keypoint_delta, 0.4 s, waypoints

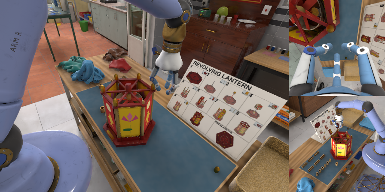R 90 332 475, -3 100 -2, 100 3 2, 28, tips 0 -22 146, 19 11 146, -19 11 147. Base. Camera 1396, 2 62 79, 100 -4 0

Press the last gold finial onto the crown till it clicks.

R591583417499501500507500507t500500500i500500500m500500500
